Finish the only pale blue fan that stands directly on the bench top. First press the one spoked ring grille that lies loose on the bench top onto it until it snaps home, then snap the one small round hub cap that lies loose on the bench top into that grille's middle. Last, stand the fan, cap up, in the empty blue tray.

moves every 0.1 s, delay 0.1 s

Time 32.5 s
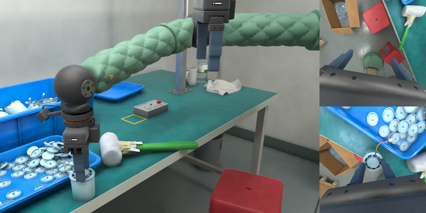C520 R452599406500600500495500600046e533521502 L521531401500600500495500600110e583500295

R502486501500501502511
R504485501499502511500
R507488501499503520514
R511495501499503526500e501478519
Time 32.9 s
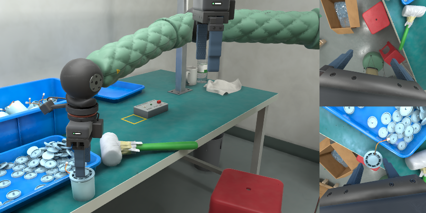C520 R452594406489599500497500600067e533518506 L521531401500600500495500600110e583500295

R512502501499503529511
R511506501499503528500
R510505501499503525504
R508504501500503519500
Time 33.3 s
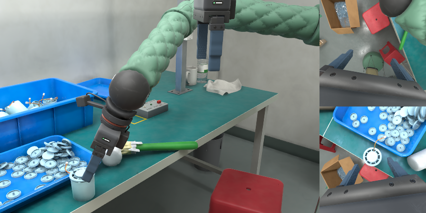C520 R457596406451587501501500600086e534506514 L521531401500600500495500600110e583500295

R505501501500502512500
hold
hold
hold
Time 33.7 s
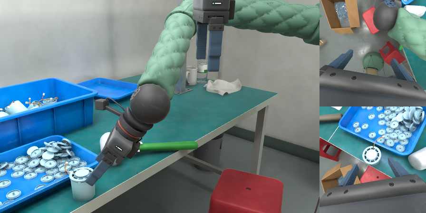C520 R458597406438579502504500600086e535503514 L521531401500600500495500600110e582500295

R501498501
hold
hold
R499503501500500501500
R496508501
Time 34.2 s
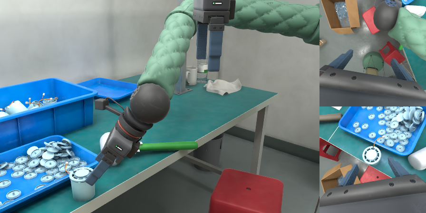C520 R458597406439579502504500600086e535503514 L521531401500600500495500600110e583500295

R493514501
R491517501
R491519501
R491518502
